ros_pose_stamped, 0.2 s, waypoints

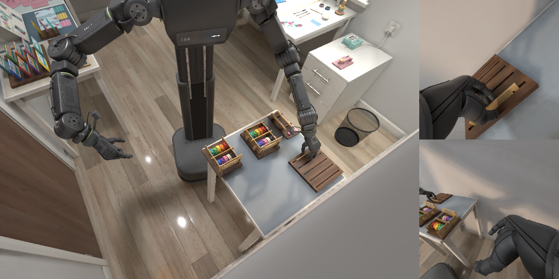R 425 -352 252, -35 53 -77, 92 35 -18, 39, tips 12 4 104, 12 74 105, 5 37 62, -8 34 56, -18 33 50. L 484 439 30, 0 0 -100, -93 -36 0, 18, tips 12 -24 105, 20 -55 105, 5 -55 105, -8 -34 56, -18 -33 50. Base. Camera 906 -140 986, -53 12 -84, 21 98 1
right_pose: {position: {x: 0.4248, y: -0.3517, z: 0.2522}, orientation: {x: -0.559, y: -0.757, z: -0.116, w: 0.318}}
right_gripper: {position: 0.0388}
right_thumb: {thumb_x: 0.0123, thumb_y: 0.0041, thumb_z: 0.1044}
right_index: {index_x: 0.0120, index_y: 0.0744, index_z: 0.1052}
right_middle: {middle_x: 0.0054, middle_y: 0.0366, middle_z: 0.0624}
right_ring: {ring_x: -0.0084, ring_y: 0.0336, ring_z: 0.0556}
right_little: {little_x: -0.0176, little_y: 0.0333, little_z: 0.0499}
left_pose: {position: {x: 0.4843, y: 0.4387, z: 0.0305}, orientation: {x: 0.826, y: -0.564, z: 0.000, w: 0.002}}
left_gripper: {position: 0.0175}
left_thumb: {thumb_x: 0.0122, thumb_y: -0.0245, thumb_z: 0.1047}
left_index: {index_x: 0.0198, index_y: -0.0545, index_z: 0.1053}
left_middle: {middle_x: 0.0053, middle_y: -0.0547, middle_z: 0.1052}
left_ring: {ring_x: -0.0083, ring_y: -0.0340, ring_z: 0.0555}
left_little: {little_x: -0.0180, little_y: -0.0329, little_z: 0.0503}
base: {forward: 0.0000, left: 0.0000, turn_left: 0.000}

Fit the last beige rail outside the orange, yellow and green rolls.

right_pose: {position: {x: 0.4251, y: -0.3514, z: 0.2522}, orientation: {x: -0.559, y: -0.757, z: -0.116, w: 0.317}}
right_gripper: {position: 0.0392}
right_thumb: {thumb_x: 0.0123, thumb_y: 0.0042, thumb_z: 0.1044}
right_index: {index_x: 0.0120, index_y: 0.0745, index_z: 0.1052}
right_middle: {middle_x: 0.0055, middle_y: 0.0366, middle_z: 0.0625}
right_ring: {ring_x: -0.0084, ring_y: 0.0337, ring_z: 0.0549}
right_little: {little_x: -0.0174, little_y: 0.0333, little_z: 0.0501}
left_pose: {position: {x: 0.4846, y: 0.4387, z: 0.0305}, orientation: {x: 0.826, y: -0.564, z: 0.000, w: 0.002}}
left_gripper: {position: 0.0084}
left_thumb: {thumb_x: 0.0132, thumb_y: -0.0335, thumb_z: 0.1037}
left_index: {index_x: 0.0178, index_y: -0.0505, index_z: 0.1053}
left_middle: {middle_x: 0.0033, middle_y: -0.0507, middle_z: 0.1052}
left_little: {little_x: -0.0178, little_y: -0.0329, little_z: 0.0504}
base: {forward: 0.0000, left: -0.0001, turn_left: 0.000}
